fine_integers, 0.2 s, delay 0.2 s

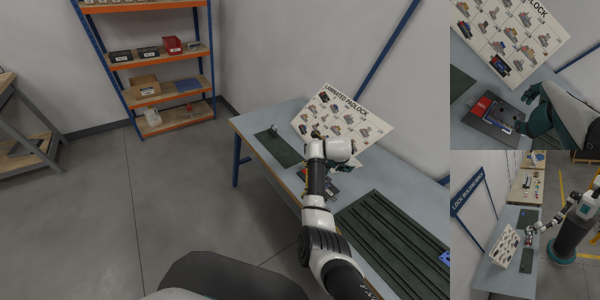R 601 -303 113, -1 -2 -100, 66 -75 1, 43, tips 15 19 124, 24 77 125, 6 77 125, -10 40 65, -21 39 59. Base. Camera 71 19 691, 66 18 -73, 26 -96 0
60142,-30331,11310,29263,11095,-213,4309,1523,1856,12434,2362,7669,12543,644,7662,12512,-1003,4050,6549,-2106,3931,5911,0,0,0

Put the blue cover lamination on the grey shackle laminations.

56505,-36774,10310,28930,10969,-36,4438,1529,1678,12442,2346,7574,12549,643,7662,12548,-1004,4045,6641,-2102,3919,5935,5,4,4
